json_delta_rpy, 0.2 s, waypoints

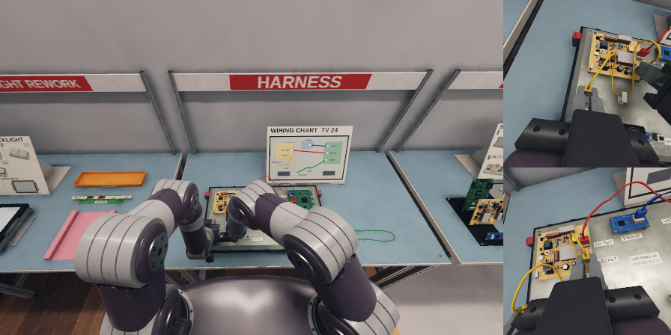R 488 50 86, 73 1 -68, 0 -100 -2, 12. L 417 166 76, 72 0 -70, 0 -100 0, 12. Base. Camera 19 1 900, 65 -1 -76, -1 -100 0

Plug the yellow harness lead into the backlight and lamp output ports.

{"right": {"position": {"x": -0.7, "y": -2.4, "z": -4.2}, "rotation": {"roll": -0.3, "pitch": 0.6, "yaw": -0.2}, "grip": 0.00}, "left": {"position": {"x": -1.1, "y": -1.4, "z": -3.7}, "rotation": {"roll": 0.0, "pitch": 0.9, "yaw": -0.4}, "grip": 0.00}, "base": {"forward": -0.1, "left": 0.0, "turn_left": 0.0}}
